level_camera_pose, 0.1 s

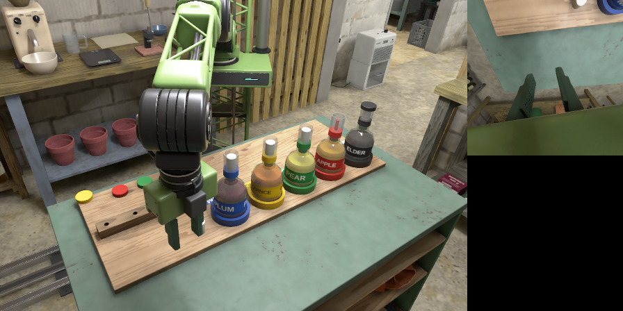R -74 491 437, 0 100 0, 75 0 66, 38. Base. Camera 638, 1 58 82, 100 -2 0
R482623359500600500575500566038 B500500500

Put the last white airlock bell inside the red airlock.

B469547478
